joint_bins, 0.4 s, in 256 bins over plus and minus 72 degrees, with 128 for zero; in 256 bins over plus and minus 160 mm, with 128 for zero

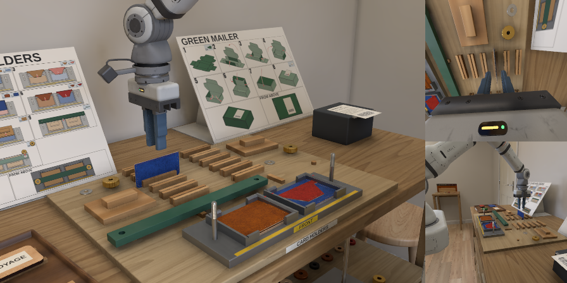R joints -9 46 83 0 51 -69, 679 94 919, 0 0 -100, 98 -21 0, 22. Torso joints 524. Base. Camera 101 644 1191, 59 -74 -33, -79 -62 -2

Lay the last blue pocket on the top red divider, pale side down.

128 129 128 128 127 128 52 128 128 128 128
